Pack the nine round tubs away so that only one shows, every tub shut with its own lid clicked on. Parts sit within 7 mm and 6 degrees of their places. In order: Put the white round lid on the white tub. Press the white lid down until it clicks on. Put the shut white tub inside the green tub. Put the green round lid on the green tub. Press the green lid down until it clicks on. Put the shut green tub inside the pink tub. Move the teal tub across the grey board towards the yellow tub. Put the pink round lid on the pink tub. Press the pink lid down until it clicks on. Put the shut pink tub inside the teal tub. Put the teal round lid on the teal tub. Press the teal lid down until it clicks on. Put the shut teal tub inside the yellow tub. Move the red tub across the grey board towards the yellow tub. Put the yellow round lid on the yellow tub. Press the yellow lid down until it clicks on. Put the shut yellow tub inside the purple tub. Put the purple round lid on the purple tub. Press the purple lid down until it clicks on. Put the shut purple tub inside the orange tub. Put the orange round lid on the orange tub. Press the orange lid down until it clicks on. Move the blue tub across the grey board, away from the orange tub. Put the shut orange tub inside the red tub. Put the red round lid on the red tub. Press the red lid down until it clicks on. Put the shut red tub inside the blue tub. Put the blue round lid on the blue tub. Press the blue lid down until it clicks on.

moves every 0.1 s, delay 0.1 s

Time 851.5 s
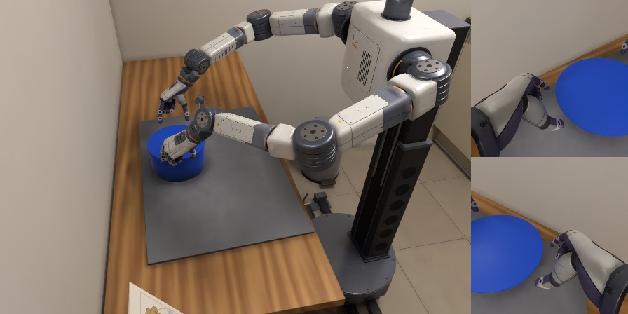C540 R439697543504596473402499482058t515497625i515596625m506544574r490541565l478539559e521641618 L450697484494596527598501519052t516498625i515407626m506456572r490460564l479461558e545641427

R506459531 L517461472t499507500i500495500m500500502
R507461533t500497500i500503500 L518462471t499507499i500494499m500500502r500500502
R506467531 L516467474
R505473527t500499500i500501500 L513472477t500503500
R503479519e508487512 L510479483i500498500
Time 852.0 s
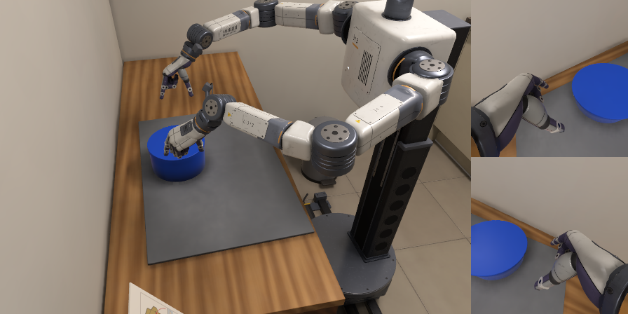C540 R442680557504596473402499482064t515493624i515601625m506544574r490540566l478539559e527634629 L458680472493596527598501520064t515507624i515400625m506456574r490460566l478461559e552633413

R502486513e507491509 L507485488i500499500
R501492507 L503492494
hold
hold
hold
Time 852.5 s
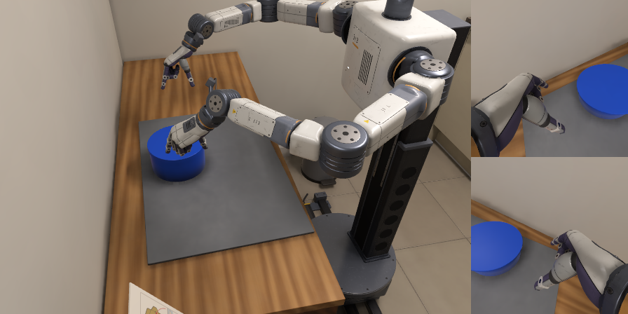C540 R443676561504596473402499482064t515493624i515601625m506544574r490540566l478539559e529632631 L460676469494596527598501519065t515508624i515399625m506456574r490460566l478461559e555631410

L500500500
hold
hold
hold
hold
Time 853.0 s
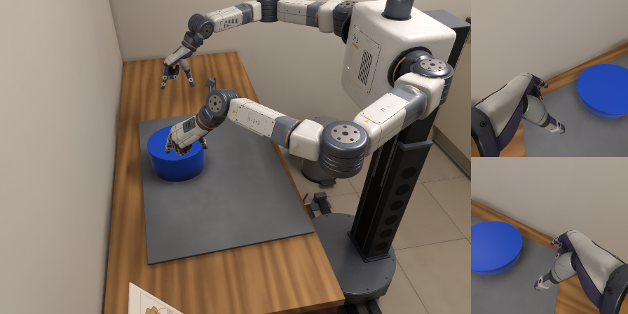C540 R443676561504596473402499482064t515493624i515601625m506544574r490540566l478539559e529632631 L460676469494596527598501519065t515508624i515399625m506456574r490460566l478461559e554631410

hold
hold
hold
hold
hold
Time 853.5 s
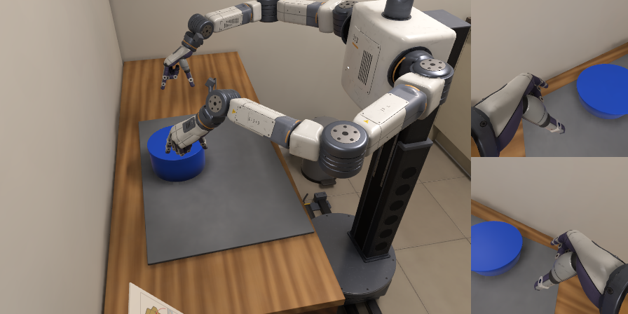C540 R443676561504596473402499482064t515493624i515601625m506544574r490540566l478539559e529632631 L460676469494596527598501519065t515508624i515399625m506456574r490460566l478461559e554631410

done
